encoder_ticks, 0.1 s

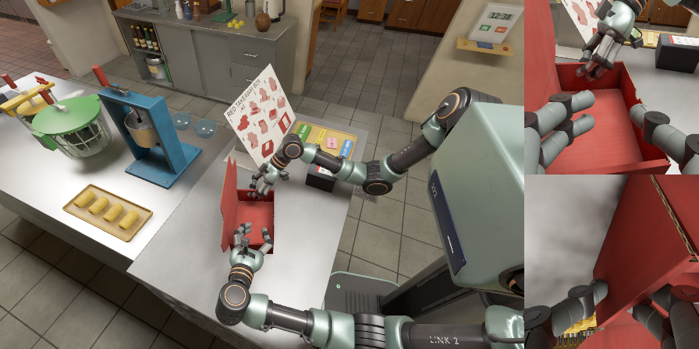R joints 14 5 100 27 -79 -113, 604 -175 53, 53 37 -76, -47 88 10, 3, tips 0 -12 145, 12 11 146, -12 7 146. L joints 25 -1 77 71 -94 11, 549 5 117, -1 -95 -31, -100 1 -1, 30, tips 0 25 146, 12 -23 146, -12 -23 147. Torso joints 737. Base. Camera 451 344 796, 14 -63 -76, -98 -20 -1
2207,2101,3182,2352,1146,765,3,0,-12,145,12,11,146,-12,7,146,2332,2032,2920,2854,983,2168,30,0,25,146,12,-23,146,-12,-23,147,737,0,0,2048

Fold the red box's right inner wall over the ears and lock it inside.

2206,2102,3184,2353,1145,766,0,0,0,140,12,3,143,-12,0,142,2332,2032,2920,2854,983,2168,30,0,25,145,12,-23,146,-12,-23,147,737,0,0,2048
